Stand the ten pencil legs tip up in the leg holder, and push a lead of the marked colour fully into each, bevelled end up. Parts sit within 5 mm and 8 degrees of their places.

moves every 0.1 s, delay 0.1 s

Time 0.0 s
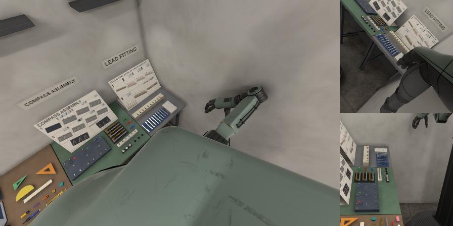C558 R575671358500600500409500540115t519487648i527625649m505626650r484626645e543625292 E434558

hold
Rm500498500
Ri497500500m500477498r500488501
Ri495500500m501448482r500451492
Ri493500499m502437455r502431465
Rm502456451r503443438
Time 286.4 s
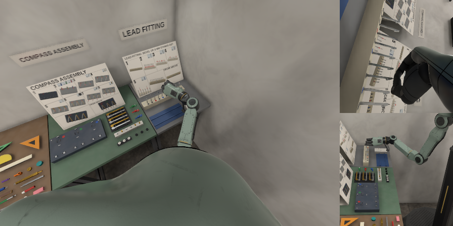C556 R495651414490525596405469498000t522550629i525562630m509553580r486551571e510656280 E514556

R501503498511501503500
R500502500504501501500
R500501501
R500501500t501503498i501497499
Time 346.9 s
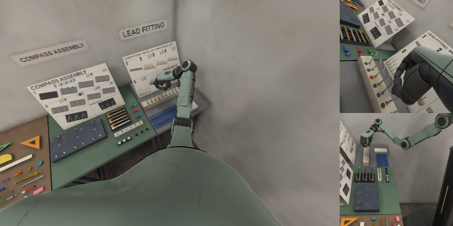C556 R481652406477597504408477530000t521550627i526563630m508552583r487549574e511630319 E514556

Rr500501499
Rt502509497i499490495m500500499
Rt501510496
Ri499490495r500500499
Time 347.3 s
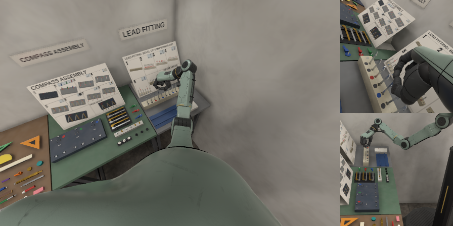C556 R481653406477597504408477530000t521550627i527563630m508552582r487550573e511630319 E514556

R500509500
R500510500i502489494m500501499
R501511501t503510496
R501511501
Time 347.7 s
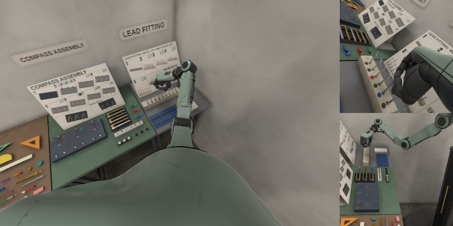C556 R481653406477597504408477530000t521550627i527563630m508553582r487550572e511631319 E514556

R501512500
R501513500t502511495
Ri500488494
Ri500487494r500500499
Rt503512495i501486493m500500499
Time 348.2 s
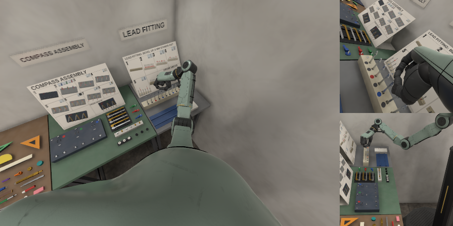C556 R481653406477597504408477530000t520551626i525563629m508553581r487550572e512630319 E514556

hold
hold
R499513500
R498514499
R499515499
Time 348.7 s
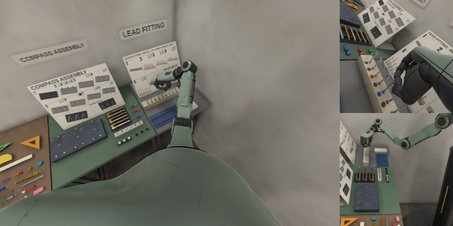C556 R481653406477597504408477530000t521551626i526563629m508553580r487550572e512630319 E514556

R500516500
R501517501
R502517501
R502517501
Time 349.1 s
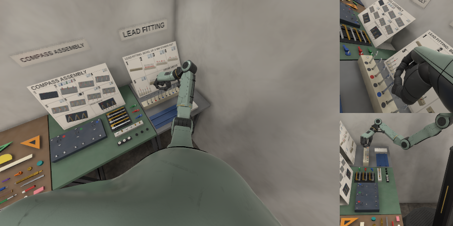C556 R481653407477597505408477530000t521551626i526563629m508553580r487550572e512631319 E514556

R502517501
R502517501
hold
Rt503509497i501488496
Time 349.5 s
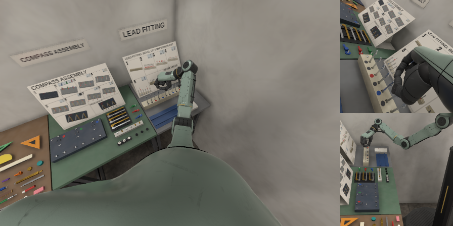C556 R482653407477597505408477530000t521551626i526563629m508553580r487550572e512630320 E514556

R500515500t503506498i501491497m500500501
Rt502504500i500494499r500500501
Rm500499502r500500502
R499514500i500493498m500499502
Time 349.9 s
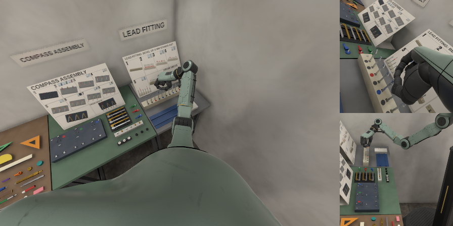C556 R482654407477597504408477530000t521551626i527563629m508553581r487550572e512630320 E514556

R498510499t502505499i500492498
R497507499
R496506498t503506498i501491497
R496505498t503507498
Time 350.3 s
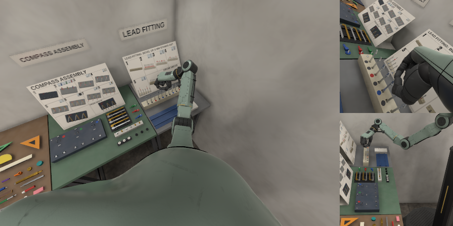C556 R482653406477597504408477531000t521550627i525563630m508552583r487550573e512630319 E514556

Rt503508497i502491496
R498506499
R498508499t503509496i501490495m500500499
R499510499t503510496r500500499
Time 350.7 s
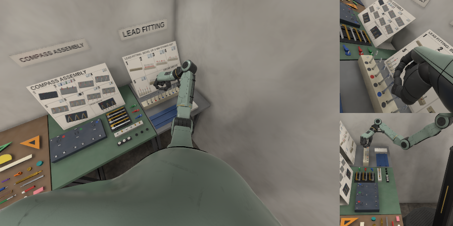C556 R481653406477597504408477531000t521550627i528562630m508552583r487550573e511631318 E514556

R500511500i497490495
R500512500t503510495i495493496m500501499
R499513501i495492496
R499514501t504510495i497490495r500500499
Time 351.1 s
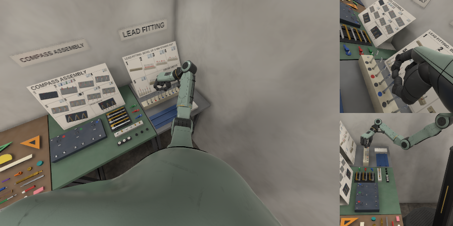C556 R481654406477597504408477530000t520552626i530561629m508553582r487550573e511631319 E514556

Rt506511495i500489494m500500499
Rt505512495i499488494
R500513502
R501513503t507513494i502487493
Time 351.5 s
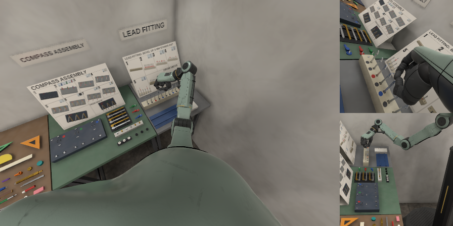C556 R481654406477597504408477530000t517551626i526561628m508553581r487550572e511631318 E514556

R501512503t507514494m500500499r500501499
R501512504i502486493
R501512504t507515493
R501513504i503485492m500500499r500500499
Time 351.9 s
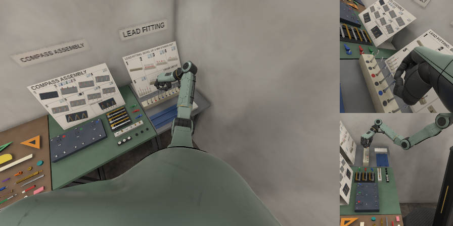C556 R482654406477597504408477530000t517551626i526561629m508553580r487551571e512631319 E514556

Rt508516492i503485491
R500513503i503484491
Rt508517492m500500499r500500499
Rt508517491i503483490
R500511503t508518491m500501499
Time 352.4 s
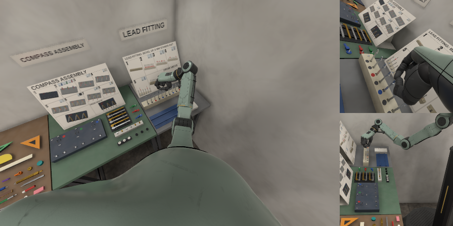C556 R482654406477597504408477530000t517551626i526561629m509553578r487551569e512631319 E514556

R500506502t507514493i502486492m500501498r500501499
R500499499t507511495i502489494r500501498
R504488495500500500500t506509496i501491495
R510481491503500500500t506508497i501492496
R519488490510500498500t505504498i500496497m500499503r500499503
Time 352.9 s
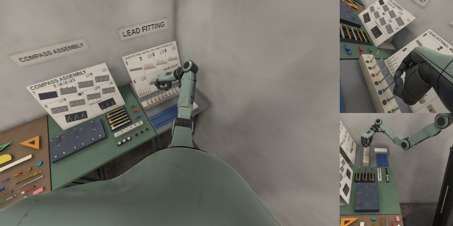C556 R483652404477597504407477530000t518551627i527561629m509554576r487552568e513631317 E514556

R527501491517500497500t504497500i498503499m499498509r500497508
R535511492523500496500t504493501i499508500m499498511r500499508
R542516492527500494500i499507501m500500507r500499507
R544517491529500494500m500501504r500499505
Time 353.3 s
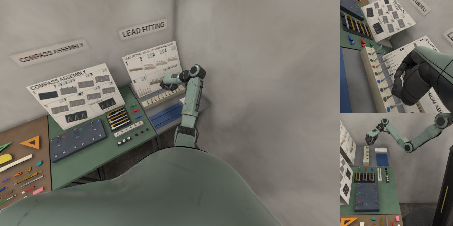C556 R495651402482594528407475525000t521547627i525565629m508552585r487549575e516639307 E514556

R543517491529500494500m500501503
R543517491529500494500m500500502
R542517492528500494500
R539517493526500494500
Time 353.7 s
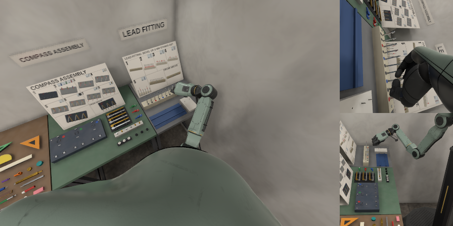C556 R514657400489575566404474513000t522543628i524569631m508552589r487548579e519651289 E514556

R537516493525500494500
R533518494524500495500
R528521495523500496500
R520522496519501497500
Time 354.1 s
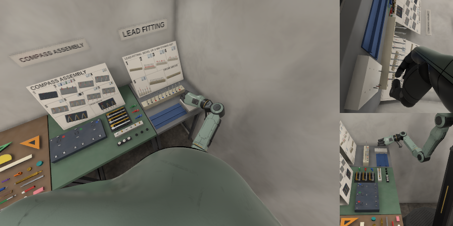C556 R531663398493545589402479504000t522543628i524569631m508552590r487548579e520655277 E514556

R511519498514501497500
R503514499508501498500
hold
hold
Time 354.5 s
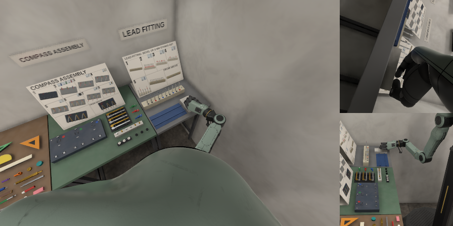C556 R536670397495524597402481500000t522543628i524569631m508552590r487548579e520656273 E514556

hold
hold
hold
R500503500
R500506500
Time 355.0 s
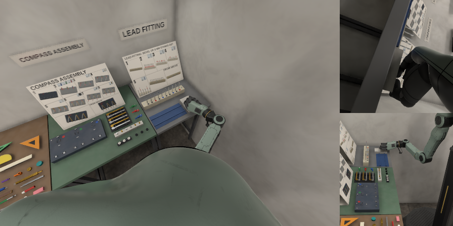C556 R536670397496524597402482500000t522543628i524569631m508552590r487548579e520656273 E514556

R500506501
R499505501
R499504500
hold
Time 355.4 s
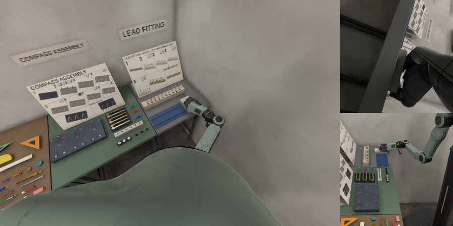C556 R536672397496524597402482500000t521543628i524569631m508552590r487548579e520656273 E514556

Rt501501501i500498500
Rt501504501i500495500
hold
Rt502505500i501495500
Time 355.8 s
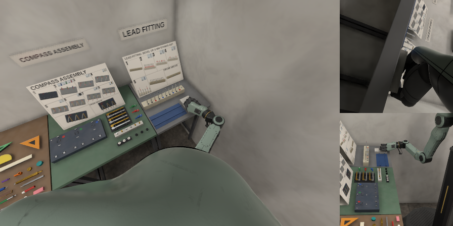C556 R536673397496524597402482500000t520545629i525566631m508552590r487548579e520656273 E514556

Rt502505500
Rt502502499i500498499
Rt502504497i501496497m500500497r500501497
Rm500499496r500500496
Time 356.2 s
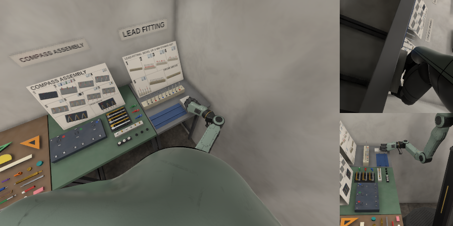C556 R536673397496524597402482500000t521548629i525564631m508552589r487548579e520656273 E514556

Rt502503498m500500496
Rm500500496r500500497
R500500500m500500496r500501497
R500497500m500500497r500501497
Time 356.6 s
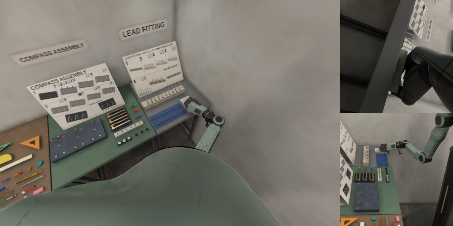C556 R536673397496524597402482500000t521549628i526563630m508552584r487549574e520656273 E514556

R499491500498500500500
R498484500497500500500i500498500m500501498r500501498
R492478501495500501500t500501500i499499501
R484476503493500501500
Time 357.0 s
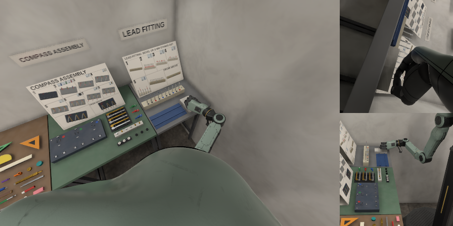C556 R536668397496528596402482501000t522549628i526562630m508553581r487550571e520656273 E514556

R472477505494500500500i500499500m500500501r500500501
R462479507495499500500t500503499i500498499
R456479507494499501500t501503499
R456479507494500501500
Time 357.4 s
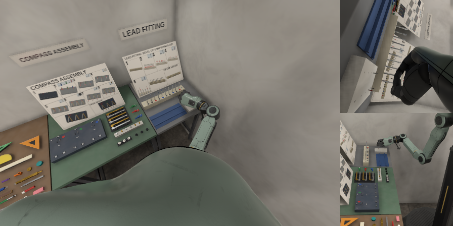C556 R522658399495537593402481502000t522548629i525562630m508553581r487550572e517657274 E514556

R456480507495500501500
R456480508495500501500
R457481510495499501500
R461485513494499501500t501503498
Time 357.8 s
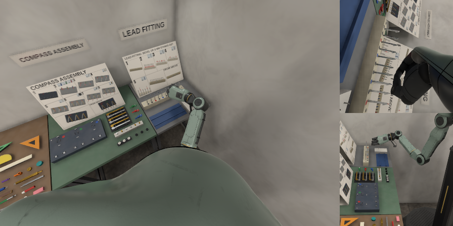C556 R502650403495545589402481505000t522549629i525562630m508553581r487550572e511657276 E514556

R469493519494500500500
R478501523494500500500m500500499
R487507518496499501500t501504498i501497498r500500499
R495508509498499501500m500500498r500500498
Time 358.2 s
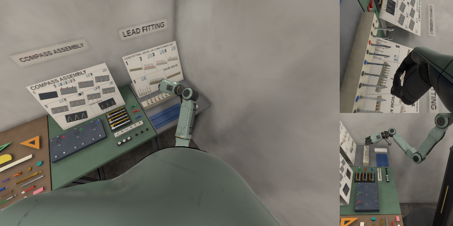C556 R490648411495553585402481506000t522549629i525562630m508553581r487550572e509654285 E514556

R499505503
Rt500503498i500498499
Rt500502499m500500501r500500501
hold
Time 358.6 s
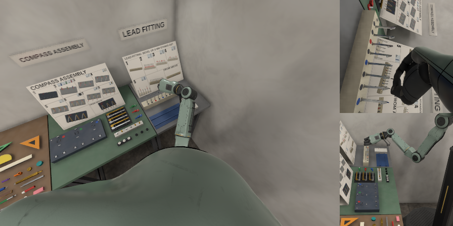C556 R489650412494554584402480506000t522549629i525562630m508553579r487550570e508653287 E514556

R500500500499500500500m500500502r500500502
R500500501493500500500
R499499502488500501500
R499500502491500501500
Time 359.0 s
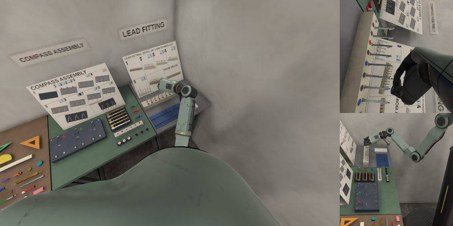C556 R489650413494560580402481507000t522549629i525562630m508553581r487550572e509652289 E514556

hold
R500501500
R500501500m500500501
hold
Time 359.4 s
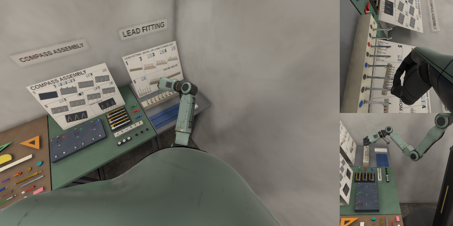C556 R489651413494564577402480508000t522549629i525562630m508553581r487550572e509650292 E514556

R500501501
R500501501
R500501500501500500500
R500501499504500501500
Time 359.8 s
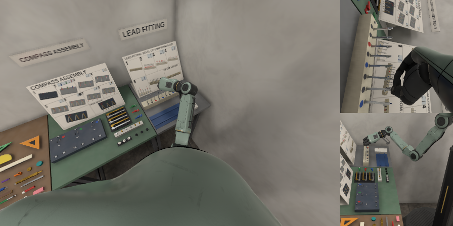C556 R489651413494564577402480508000t522549629i525562630m508553582r487550572e509650292 E514556

R500501499507501502500
R500500498512501504500
R501500496516500505500t501503498m500500499
R501501495517500505500t501504498i501497499m500500498r500500499
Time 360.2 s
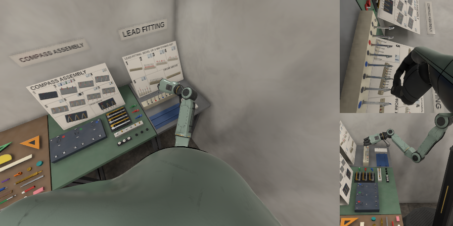C556 R489651412492552585403475506000t522549629i525562630m508553582r487550572e509653287 E514556

R501502496517501505500r500500498
R501502496517501506500
R501502496517501506500i500497498
R501502496516501505500
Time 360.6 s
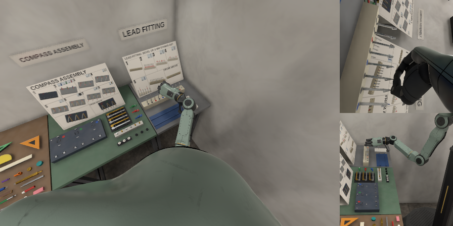C556 R489650411489529595406466499000t522549629i526562631m508553580r487550571e507657277 E514556

R501502496514501504500r500500501
R501502498509501503500
hold
R500501500r500500499
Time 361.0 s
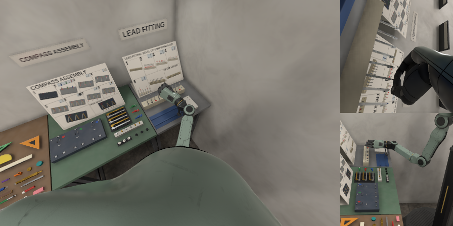C556 R489650410489512599408462495000t522549629i525562630m508553580r487550571e507658273 E514556

Rt501503499i501498499r499500500
Rm500500501r500500501
R500500500i500498499
R499499499
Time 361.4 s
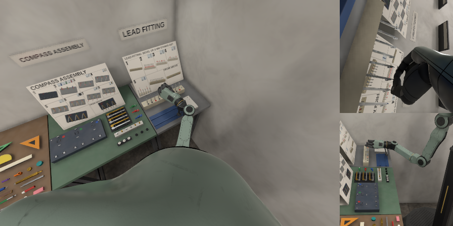C556 R489650410489512599408462495000t522549629i526562630m508553580r486550572e507658273 E514556

R498499499
R498500499
hold
hold
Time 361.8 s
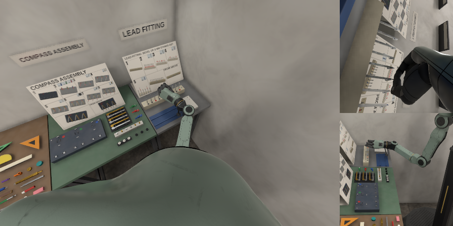C556 R489650410489512599408462495000t522549629i525562630m508553581r487550572e506658272 E514556

hold
R500500501t501504498i501496498m500500502r500499501
R500501501
R501502500r500499502
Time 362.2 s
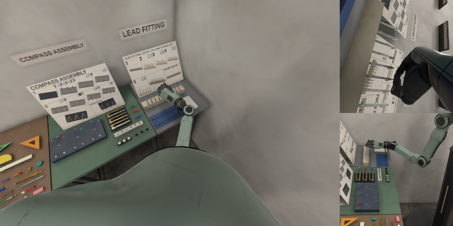C556 R489650410489512599408462495000t522549629i525562631m508553582r487550573e506658272 E514556

R501503500m500500501
hold
R499503501t501503498i500497498
Rt500501499i500499499
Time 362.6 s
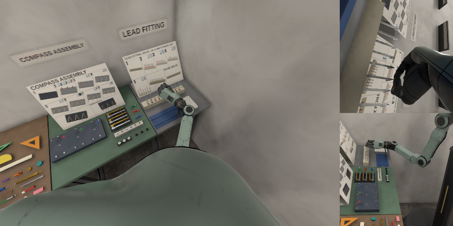C556 R489650410489512599408462495000t521549629i526562631m508553583r487549574e506658273 E514556

Rt501500500i501500500
Rt501499500i500501500
Rt501498500
Ri499501500m500500499
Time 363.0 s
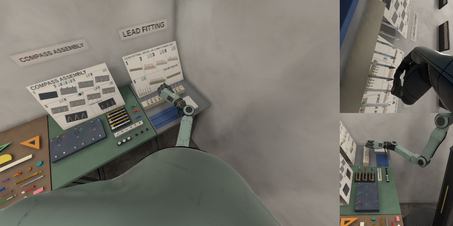C556 R489651410489512599408462495000t521548629i526563631m508553583r487549574e506658272 E514556

Rt500496500i500503500
Rt500494500i499508500m500500502r500500501
Rm500499504r500500503
Ri499504500m500500505r500500504
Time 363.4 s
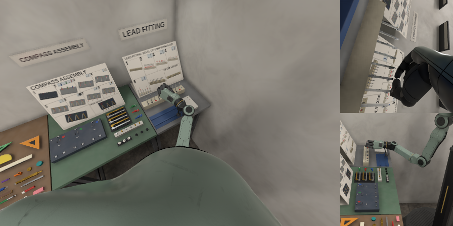C556 R489651410489512599408462495000t522543629i525569630m508552584r487549575e506658272 E514556

Rt501500500r500500504
R500498500m499500503
R500495500
R500493500m500500501
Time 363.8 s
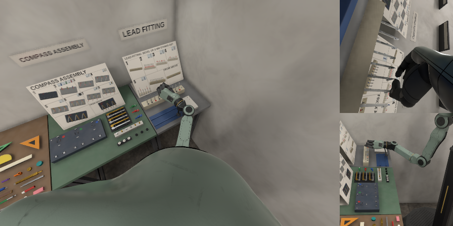C556 R489650410489512599408462495000t522542629i524571631m508552589r487549579e506658272 E514556

R500492500
R500494500
R500496500
hold
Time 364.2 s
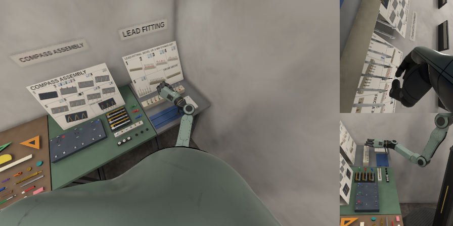C556 R489648410489512599408462495000t522542629i524571631m508552589r487549579e506658273 E514556

hold
hold
R500500500496499500500t500504500i501497500
R500499500491499500500t500505500i501495500
R500497501485498500500t500505500
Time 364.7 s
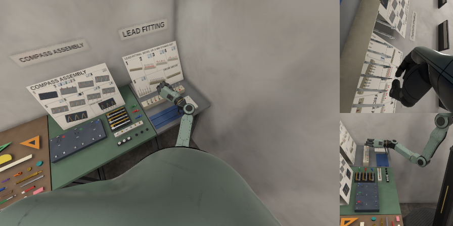C556 R489648410489514598408462495000t523543629i524570631m508552589r487549579e507658273 E514556

R500497501481498501500t500504500i500495500
R501497502478498501500t500501500i500498500
R500497502475497501500t501505497i501494497m500500499r500500499
R501496502473498501500t502513492i503487492m500500497r500500496
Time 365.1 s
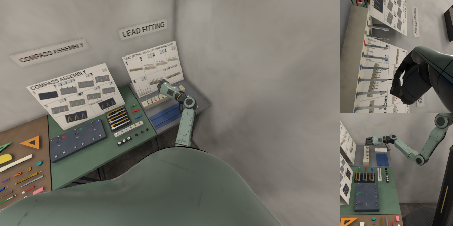C556 R488648410486540591408461503000t523548629i525565631m508552589r487549579e508656279 E514556

R501497502470498501500t503520487i504481487m500500496
R500498502469497501500t503522486i504481487m500500496r500500496
R500497503469497501500i504481487m500500496r500500497
R500498503469497502500m500500496r500500497
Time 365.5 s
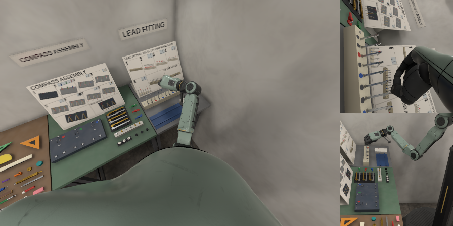C556 R489648410482574565408464516000t523550628i525562629m508552585r487549575e512649295 E514556

R500498503469497502500m500500496r500501497
R500499503470497501500i504480486m500500496r500501497
R500499503474497500500m500500496r500501497
R500500503480498500500m500501497r500501497
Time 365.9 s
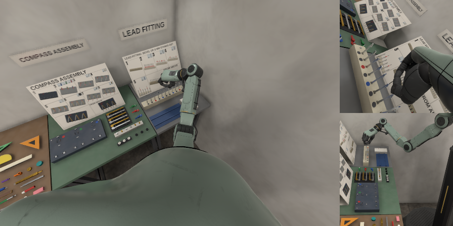C556 R488649409478595524408472527000t522550628i526563629m508552580r487550571e515634314 E514556

R499504503488499500500m500501498
R499507502495500500500m500502498r500501498
R499504501499500500500m500501499
hold
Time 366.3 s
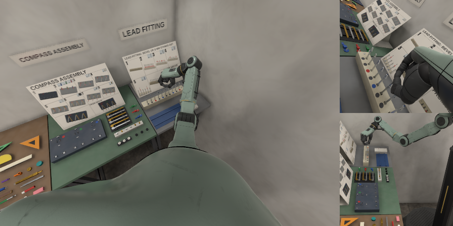C556 R488650409477597503407478531000t522550628i526563629m508554576r487551568e515625322 E514556

hold
hold
R500502500
R500503500
